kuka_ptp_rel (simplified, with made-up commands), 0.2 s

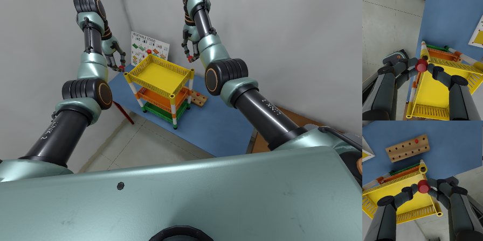R joints 71 -13 42 -6 -114 154, 674 -114 500, -1 -2 -100, -81 -59 2, 16, tips 0 -16 144, 12 17 146, -12 17 146. L joints 66 1 46 1 -113 153, 684 247 464, 0 0 -100, 90 -44 0, 16, tips 0 17 144, 12 -17 146, -12 -16 145. Torso joints 900. Base. Camera 119 -6 901, 45 -5 -89, -11 -99 0

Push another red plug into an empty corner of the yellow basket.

R: PTP_REL {A1 -2.11, A2 0.01, A3 0.77, A4 -0.42, A5 1.32, A6 -0.21}
R: GRIP(1.9)
L: PTP_REL {A1 -0.07, A2 0.00, A3 0.13, A4 0.00, A5 -0.06, A6 0.00}
L: GRIP(1.9)
